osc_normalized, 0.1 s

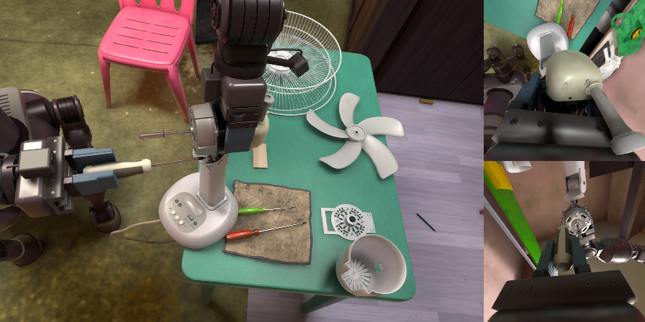R 525 326 1038, 20 98 -5, -98 21 1, 25. L 531 517 1054, 20 -14 -97, 96 -19 22, 74. Camera 788 368 1447, -42 30 -86, 43 90 10

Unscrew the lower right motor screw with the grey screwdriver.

[0.003, -0.001, 0.000, 0.073, 0.335, -0.017, 1.00, 0.000, 0.000, 0.000, 0.000, 0.000, 0.000, -0.38]
